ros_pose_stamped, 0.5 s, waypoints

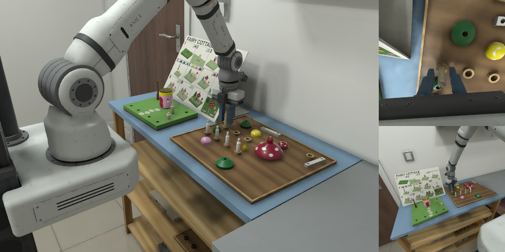R 618 82 845, 0 0 -100, 24 -97 0, 28. Base. Camera -125 -709 1342, 53 73 -44, 81 -58 1
pose: {position: {x: 0.6178, y: 0.0816, z: 0.8454}, orientation: {x: 0.993, y: 0.119, z: 0.002, w: 0.002}}
gripper: {position: 0.0284}
base: {forward: 0.0000, left: 0.0000, turn_left: 0.000}

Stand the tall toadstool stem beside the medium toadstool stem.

pose: {position: {x: 0.6178, y: 0.0816, z: 0.8454}, orientation: {x: 0.993, y: 0.121, z: 0.000, w: -0.002}}
gripper: {position: 0.0004}
base: {forward: 0.0002, left: 0.0000, turn_left: 0.000}
